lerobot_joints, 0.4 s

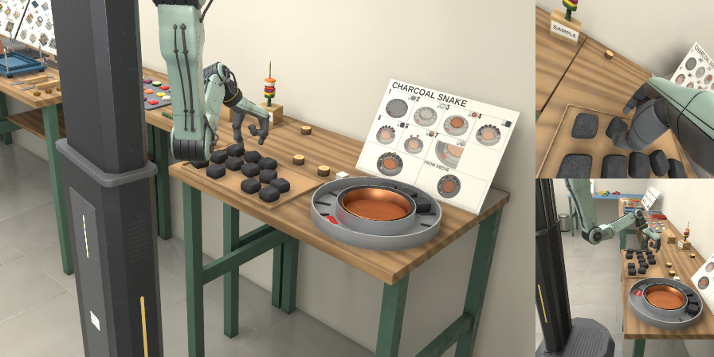R joints -46 7 101 -32 -87 55, 502 291 69, 1 0 -100, 97 -24 1, 30, tips 19 22 149, 20 90 150, 8 52 90, -13 48 80. Torso joints 765. Base. Camera -647 -1196 836, 57 70 -43, 78 -63 3
{"j1.pos": -45.7, "j2.pos": 7.0, "j3.pos": 100.7, "j4.pos": -31.8, "j5.pos": -87.1, "j6.pos": 55.2, "grip.pos": 26, "thumb_x.pos": 19.2, "thumb_y.pos": 22.4, "thumb_z.pos": 148.7, "index_x.pos": 19.9, "index_y.pos": 89.9, "index_z.pos": 150.3, "middle_x.pos": 8.2, "middle_y.pos": 52.1, "middle_z.pos": 89.7, "ring_x.pos": -13.3, "ring_y.pos": 48.2, "ring_z.pos": 79.6, "t1.pos": 764.7, "forward.pos": 0.0, "left.pos": 0.0, "turn_left.pos": 0.0}

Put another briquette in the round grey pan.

{"j1.pos": -45.3, "j2.pos": 7.1, "j3.pos": 97.6, "j4.pos": -31.4, "j5.pos": -84.7, "j6.pos": 56.5, "grip.pos": 29, "thumb_x.pos": 19.2, "thumb_y.pos": 19.4, "thumb_z.pos": 148.7, "index_x.pos": 18.9, "index_y.pos": 92.9, "index_z.pos": 150.3, "middle_x.pos": 8.2, "middle_y.pos": 52.2, "middle_z.pos": 89.8, "ring_x.pos": -13.4, "ring_y.pos": 48.8, "ring_z.pos": 79.0, "t1.pos": 764.7, "forward.pos": 0.0, "left.pos": 0.0, "turn_left.pos": 0.0}
